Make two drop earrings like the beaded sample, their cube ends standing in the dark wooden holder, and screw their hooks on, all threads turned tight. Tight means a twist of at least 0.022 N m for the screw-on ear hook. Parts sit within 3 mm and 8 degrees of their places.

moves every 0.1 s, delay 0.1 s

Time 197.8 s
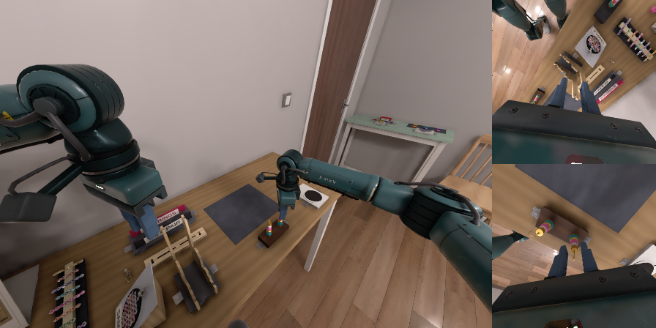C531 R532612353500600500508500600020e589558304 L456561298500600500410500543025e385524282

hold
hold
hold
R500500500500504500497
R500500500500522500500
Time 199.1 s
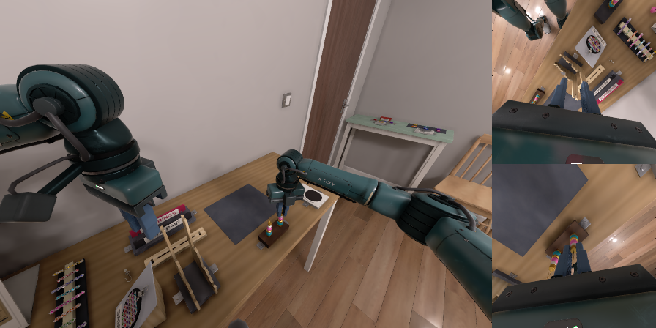C531 R532612353500600500599500517011e588561304 L456561298500600500410500543025e385524282

R500500500500552500500
R500500500500552500500
R500500500500553500500
R500500500500553500500
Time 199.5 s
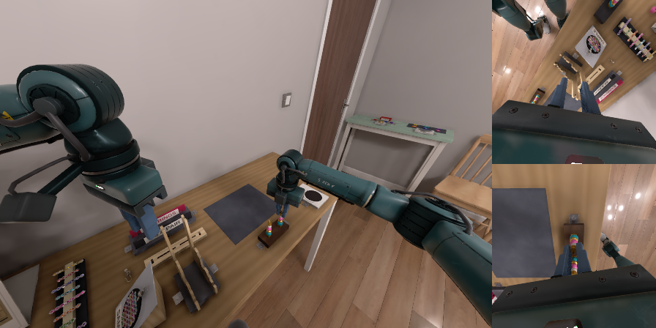C531 R532612353500600500575500434011e587564303 L456561298500600500410500543025e385524282

R500501500500552500500
R500500500500552500500
R500500500500553500500
R500500500500552500500
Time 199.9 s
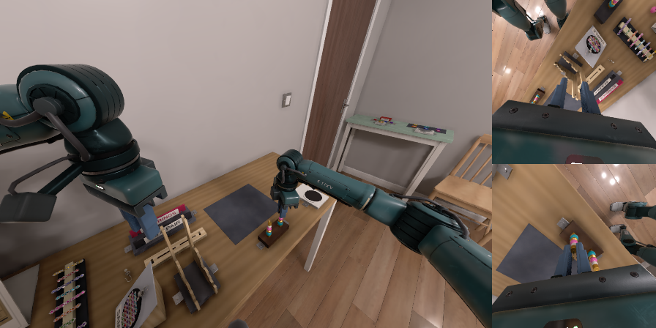C531 R532612353500600500506500400011e587566303 L456561298500600500410500543025e385524282

R500500500500548500500
R500500500500531500500
hold
hold
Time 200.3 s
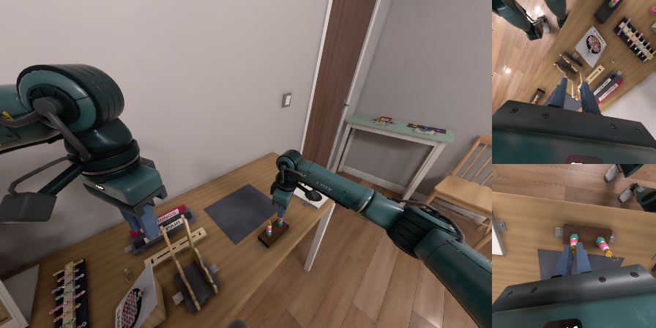C531 R531612354500600500452500413011e586569302 L456561298500600500410500543025e385524282

R500500499500500500500
hold
hold
R500500500499500500517
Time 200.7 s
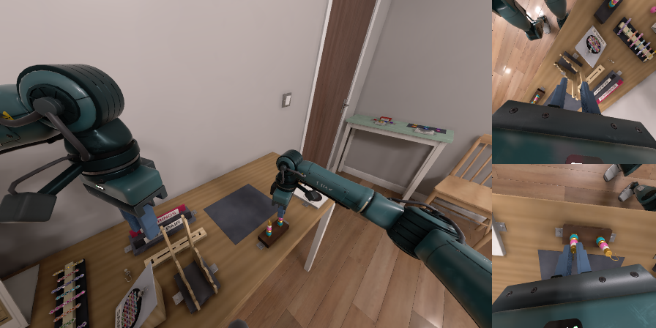C531 R531612353500600500451500413011e586569302 L456561298500600500410500543025e385524282

hold
hold
hold
R500500500500496500500
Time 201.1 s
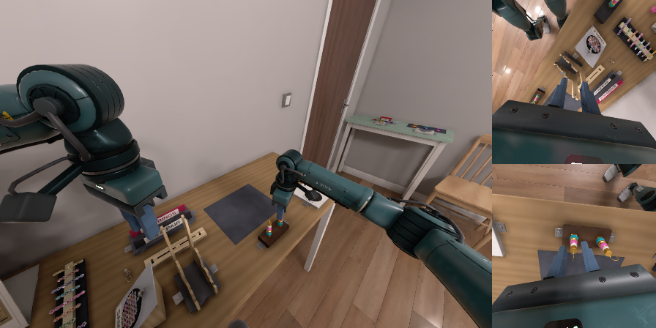C531 R531612353500600500451500413028e585569302 L456561298500600500410500543025e385524282

R500500500500478500500
R500500500500459500500
R500500500500450500500
R500500500500448500500
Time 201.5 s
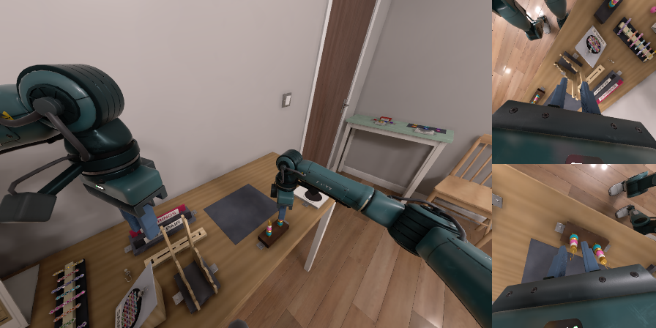C531 R531612353500600500491500400028e586568303 L456561298500600500410500543025e385524282

R500500500500448500500
R501500500500448500500
R501500500500447500500
R500500500501447500500
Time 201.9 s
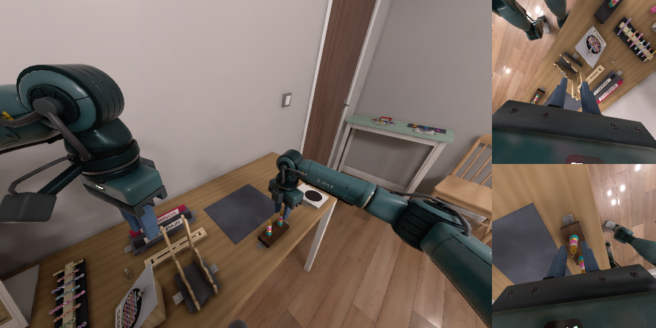C531 R532612353500600500564500423028e587565303 L456561298500600500410500543025e385524282

R500500500500447500500
R500500500500448500500
R500500500500448500500
R500500500500448499500
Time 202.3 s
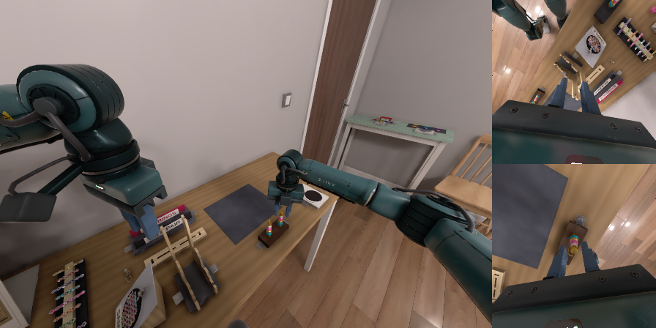C531 R532613353500600500600500492028e588562304 L456561298500600500410500543025e385524282

R501500500500448500500
R500500500500447500500
R500500500500447500500
R500500500500448500500
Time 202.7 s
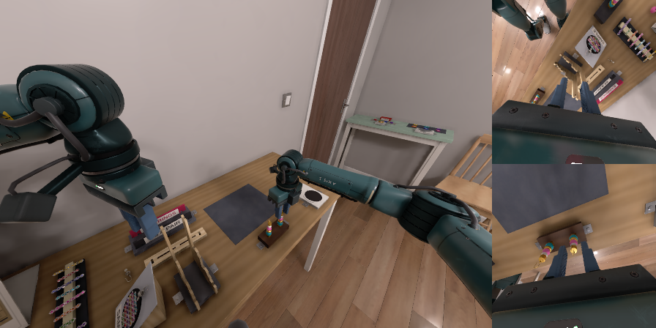C531 R532613353500600500575500566028e588560304 L456561298500600500410500543025e385524282

R500499501500449500500
R500500500500448500500
R500500500500448500500
R500500500500448500500
